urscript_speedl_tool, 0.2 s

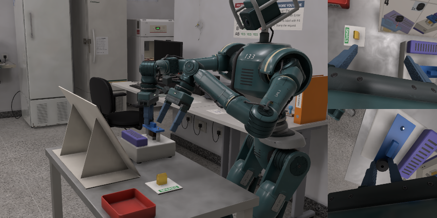R -57 372 1442, -1 100 0, -32 0 -95, 26. L 13 328 1232, -44 88 -18, -39 -1 92, 110. Base. Camera 503, 0 22 98, 100 -1 0

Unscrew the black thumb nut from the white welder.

speedl(in_tool([0.000, 0.000, 0.000, -0.03, 0.01, -0.23]), a=5) # right
rq_move(171) # right
speedl(in_tool([0.000, 0.000, 0.000, 0.00, 0.00, 0.00]), a=5) # left
rq_move(0) # left
set_base([0.000, 0.000, 0.00])
